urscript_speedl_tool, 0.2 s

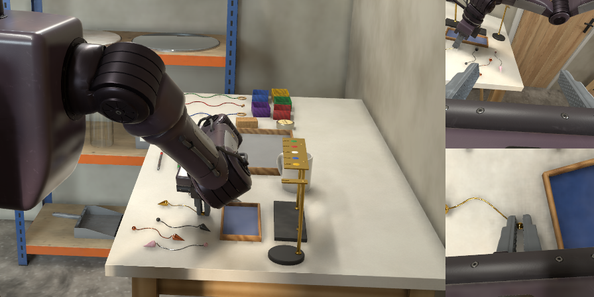R -24 735 1627, 7 94 35, 98 0 -20, 9. L -405 534 1521, 93 17 -32, -27 -28 -92, 110. Camera 750, 1 33 94, 100 -3 0

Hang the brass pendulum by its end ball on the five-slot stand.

speedl(in_tool([0.005, -0.003, -0.011, 0.00, 0.00, 0.00]), a=5) # right
rq_move(242) # right
speedl(in_tool([0.000, 0.000, 0.000, 0.00, 0.00, 0.00]), a=5) # left
rq_move(0) # left
